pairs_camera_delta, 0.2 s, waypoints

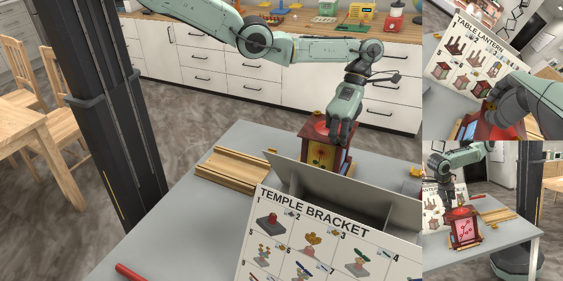R 412 -11 989, 12 79 60, -69 49 -53, 18, tips 19 38 148, 31 76 150, 7 76 149, -13 52 68. Base. Camera 824, -11 -79 -60

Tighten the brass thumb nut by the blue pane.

position x=-1 y=-2 z=+0 rotation rx=-0.8 ry=-6.0 rz=-4.5 grip=+1 thumb thumb_x=+0 thumb_y=-1 thumb_z=+0 index index_x=+0 index_y=+0 index_z=+0 middle middle_x=+0 middle_y=+0 middle_z=+0 ring ring_x=+0 ring_y=+0 ring_z=+0 | base forward=+0 left=+0 turn_left=+0.0
